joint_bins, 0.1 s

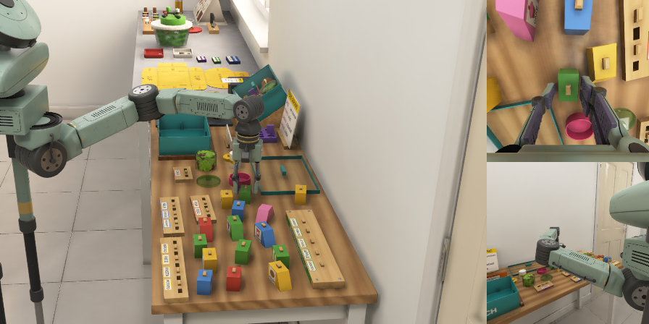R joints -49 103 86 79 77 96 61, 806 91 43, 0 0 -100, -100 3 0, 44. Torso joints 518. Base. Camera 885 -1747 926, -4 92 -40, 100 6 3

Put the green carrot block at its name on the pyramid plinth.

128 127 128 129 128 127 128 93 128 128 128 128
